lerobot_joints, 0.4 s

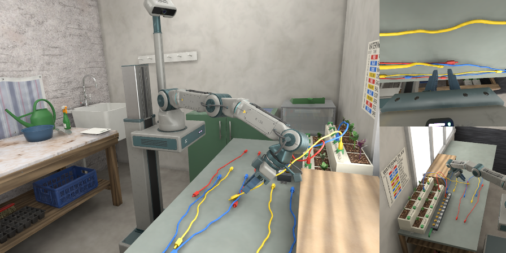R joints 28 84 -7 25 -16 103 -35, 549 -371 60, -64 -6 -77, 10 -100 0, 24. Torso joints 520. Base. Camera 718 -1151 472, -42 88 -23, 91 42 -6
{"j1.pos": 28.0, "j2.pos": 84.1, "j3.pos": -6.7, "j4.pos": 25.4, "j5.pos": -16.1, "j6.pos": 103.4, "j7.pos": -35.4, "grip.pos": 22, "t1.pos": 519.9, "forward.pos": 0.0, "left.pos": 0.0, "turn_left.pos": 0.0}

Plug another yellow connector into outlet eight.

{"j1.pos": 28.2, "j2.pos": 86.4, "j3.pos": -7.0, "j4.pos": 23.7, "j5.pos": -16.3, "j6.pos": 103.1, "j7.pos": -35.3, "grip.pos": 22, "t1.pos": 519.9, "forward.pos": 0.0, "left.pos": 0.0, "turn_left.pos": 0.0}
